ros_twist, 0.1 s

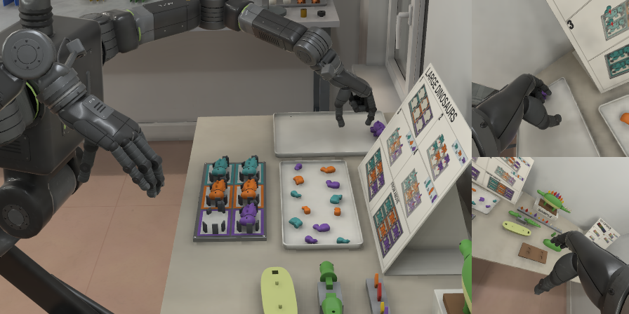R 356 -397 312, 0 0 -100, 100 0 0, 96, tips 15 -12 123, 21 106 124, 4 106 125, -13 107 122, -28 104 102. L 629 377 79, 0 1 -100, -95 -31 0, 32, tips 15 -14 125, 15 -79 126, 6 -43 74, -10 -40 66, -22 -39 60. Base. Camera 779 -1266 827, -24 86 -46, 97 25 -4

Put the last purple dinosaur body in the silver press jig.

right_twist: {linear: {x: 0.000, y: 0.000, z: 0.000}, angular: {x: 0.00, y: 0.00, z: 0.00}}
right_gripper: {position: 0.096}
right_thumb: {thumb_x: 0.000, thumb_y: 0.000, thumb_z: 0.000}
right_index: {index_x: 0.000, index_y: 0.000, index_z: 0.000}
right_middle: {middle_x: 0.000, middle_y: 0.000, middle_z: 0.000}
right_ring: {ring_x: 0.000, ring_y: 0.000, ring_z: 0.000}
right_little: {little_x: 0.000, little_y: 0.000, little_z: 0.000}
left_twist: {linear: {x: 0.148, y: 0.186, z: -0.005}, angular: {x: 0.03, y: -0.01, z: 0.05}}
left_gripper: {position: 0.032}
left_thumb: {thumb_x: 0.000, thumb_y: 0.000, thumb_z: 0.000}
left_index: {index_x: 0.000, index_y: 0.000, index_z: 0.000}
left_middle: {middle_x: 0.000, middle_y: 0.000, middle_z: 0.000}
left_ring: {ring_x: 0.000, ring_y: 0.000, ring_z: 0.000}
left_little: {little_x: 0.000, little_y: 0.000, little_z: 0.000}
cmd_vel: {linear: {x: 0.000, y: 0.000}, angular: {z: 0.00}}
